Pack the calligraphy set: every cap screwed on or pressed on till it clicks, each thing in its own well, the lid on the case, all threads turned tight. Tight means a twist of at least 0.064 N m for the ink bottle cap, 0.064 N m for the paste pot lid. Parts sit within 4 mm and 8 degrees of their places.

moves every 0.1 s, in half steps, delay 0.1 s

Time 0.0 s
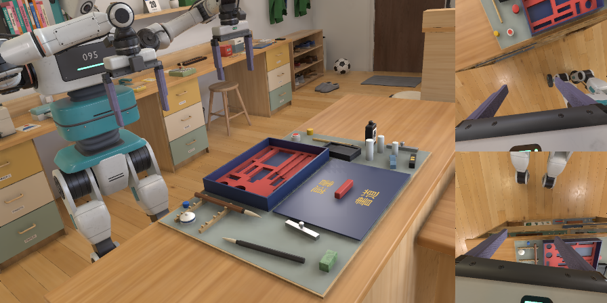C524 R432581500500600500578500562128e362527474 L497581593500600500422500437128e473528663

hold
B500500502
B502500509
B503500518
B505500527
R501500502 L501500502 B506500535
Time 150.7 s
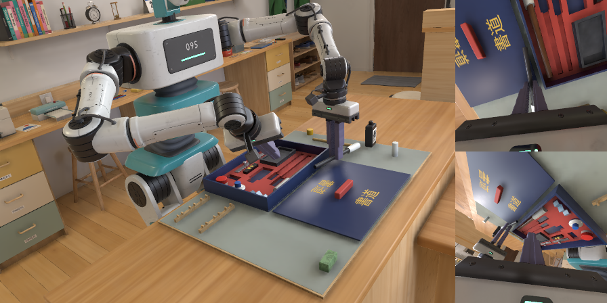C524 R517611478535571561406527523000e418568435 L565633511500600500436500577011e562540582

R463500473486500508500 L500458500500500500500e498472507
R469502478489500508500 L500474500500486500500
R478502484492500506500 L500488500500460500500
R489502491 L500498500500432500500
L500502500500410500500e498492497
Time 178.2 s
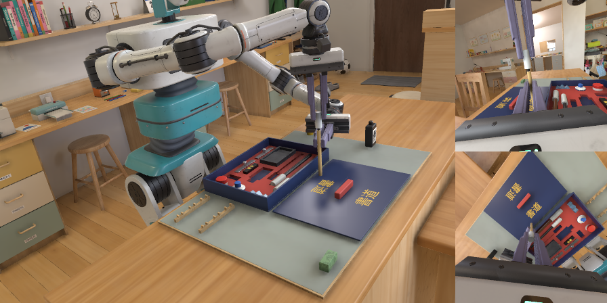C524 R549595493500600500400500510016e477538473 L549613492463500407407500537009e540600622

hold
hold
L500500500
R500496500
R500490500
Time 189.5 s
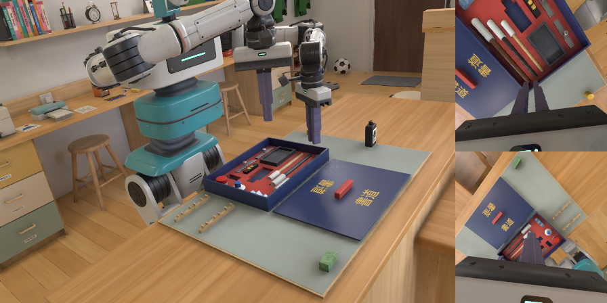C524 R515583471499600500400499510000e447532444 L553623522500600500472500596014e564555595

L560484528500538500500
L560486528500538500500
L560486525499538498500
L560488525499538498500
L559488526500538500500
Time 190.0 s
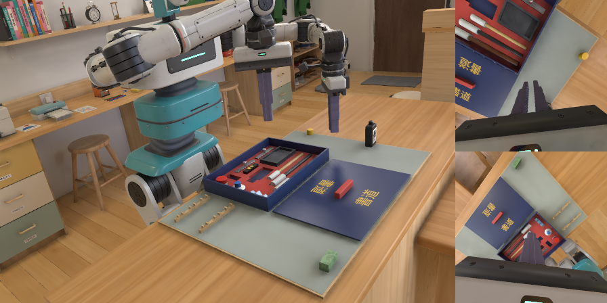C524 R515583471499600500400499510000e447532444 L569619529500600500508500600014e565552604

L559492526500538500500e500484517
L559494526500538500500e499490516
L562494527502538499500e498498511
L556498526502536499500e498496511
L549500524499532498500
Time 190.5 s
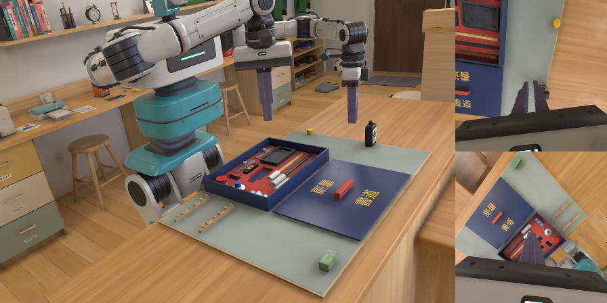C524 R515583471499600500400499510000e447531443 L586617536500600500542500591014e565550608

L539500516499526498500
L527498510500516500500
L514500505500508500500
hold
hold
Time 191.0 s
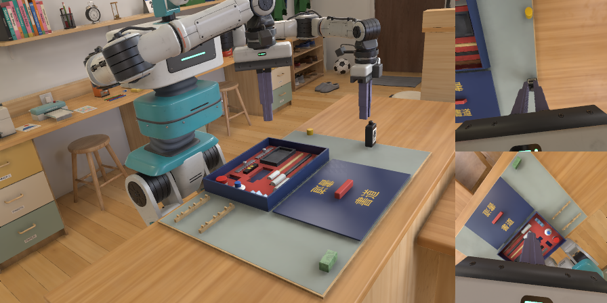C524 R515583471499600500400499510000e447532444 L595617540499600500560501580014e565550609

hold
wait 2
L502500499500500500540
L503500498500500500540
L505500496502500499540
L505502496502500499540
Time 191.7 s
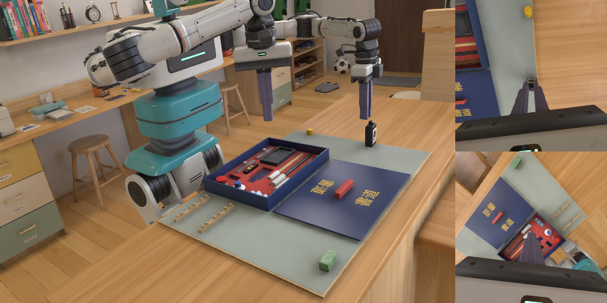C524 R515583471499600500400499510000e447532444 L595617540500600500560500580014e565550609

L506502495500500500540
L508504494500500500528
L510502493
L508504494
L508508494
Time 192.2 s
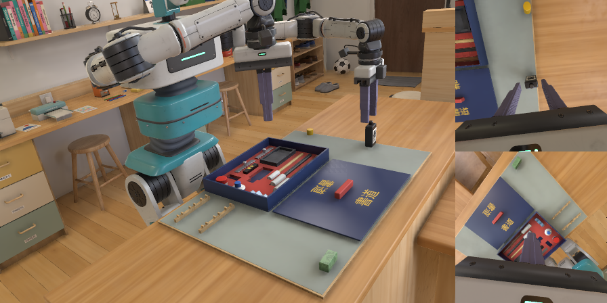C524 R515583471499600500400499510000e447532444 L597617538500600501560499580056e565550606

L506514495
L505524496
L503532498500498500500
L502534499
L502532499
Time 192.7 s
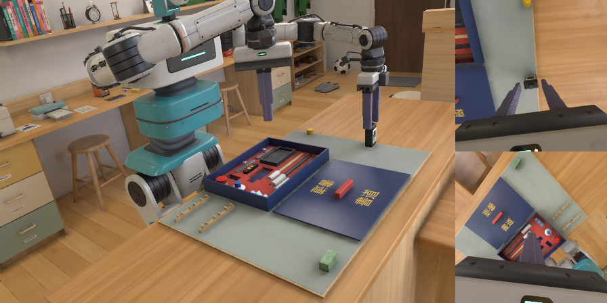C524 R515583471499600500400499510000e447532444 L599623538500600501559500581056e565552604

L500524500
L501512502
hold
hold
hold
hold
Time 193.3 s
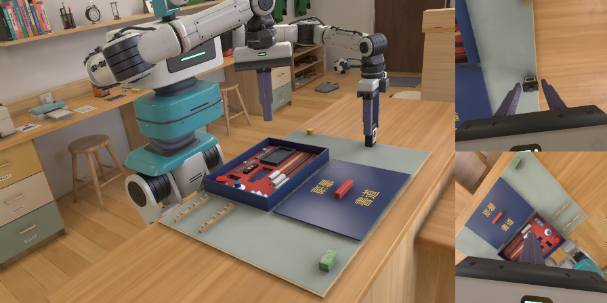C524 R515583471499600500400499510000e447532444 L599628538500600501559499581056e565555604

hold
L500500500500500500460
L500500500500500500460
L500500500500500500460
L500500500500500500460
L500500500500500500490
L500500500500500500490
R499500498 L496498498500500500490
R494498495 L492492496500496500500
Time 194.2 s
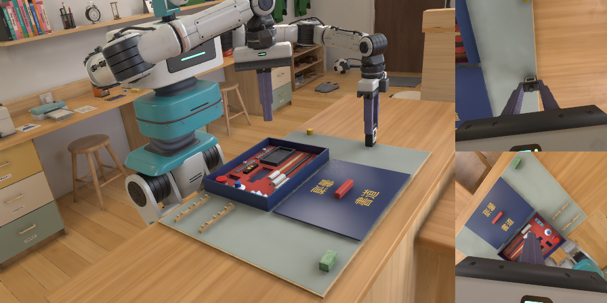C524 R515583471499600500400499510000e447532444 L599628538500600501559499581039e565555604

R482496489 L481484494499490498500
R473496483 L465476489500484500500
R468498479 L449472480500476500500
R466502478 L435474475500470500500e502486499
R470504480 L427476474501466502500e500488497
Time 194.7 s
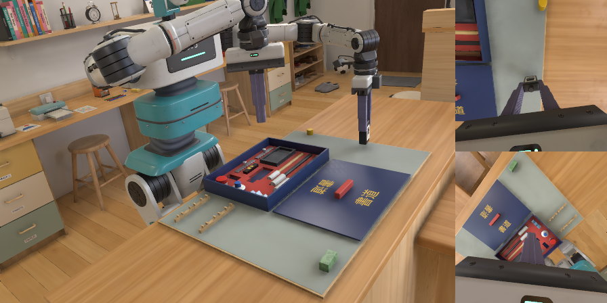C524 R510583468500600499400500510000e442532441 L592623535501600500549499587039e565553605

R481502487 L421474473500462503500e501488492
R490500493 L421476473500462503500
L423480472501462502500
R500500500 L422482470500462500500
L423488472500462500500
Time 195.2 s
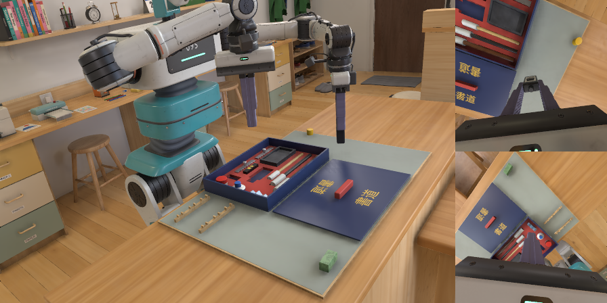C524 R505583465499600500400499510000e437533438 L571616527500600500516500599039e565550602

L423494472498464501500
L423498472500464503500
L423502472501462502500
L423506472500462500500
L423508472500462500500e492504451
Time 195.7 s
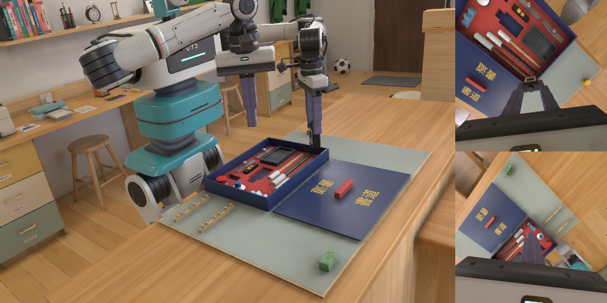C524 R505583465499600500400499510000e437533438 L549615520500600500481500598039e564551593

L423510472501462502500e491498450
L423510472498462501500e488504449
L423510472498462501500
L423510472500464500500
L423514472500464500500
